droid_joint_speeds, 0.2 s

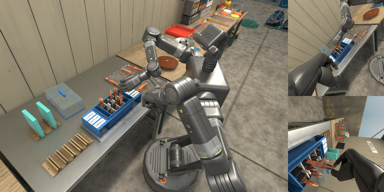R joints 110 17 -99 122 41 -77 33, 452 38 1100, 72 -30 -62, 40 92 2, 2, tips 16 35 125, 16 59 126, 6 44 68, -10 42 60, -22 40 54. L joints -5 96 56 121 129 -91 -2, 261 303 1236, 0 0 -100, -65 76 0, 9, tips 15 -30 124, 16 -65 126, 6 -43 74, -10 -40 66, -21 -40 59. Torso joints 311. Base. Camera 300 783 1753, 2 -73 -68, -99 -9 7

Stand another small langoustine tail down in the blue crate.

[-0.32, -0.06, -0.32, 0.04, -0.52, -0.01, 0.25, 1.00, 0.000, 0.000, 0.000, 0.000, 0.000, 0.000, 0.000, 0.000, 0.000, 0.000, 0.000, 0.000, 0.000, 0.000, 0.000, 0.00, 0.00, 0.00, 0.00, 0.00, 0.00, 0.00, 0.90, 0.000, 0.000, 0.000, 0.000, 0.000, 0.000, 0.000, 0.000, 0.000, 0.000, 0.000, 0.000, 0.000, 0.000, 0.000, 0.000, 0.000, 0.000, 0.00]
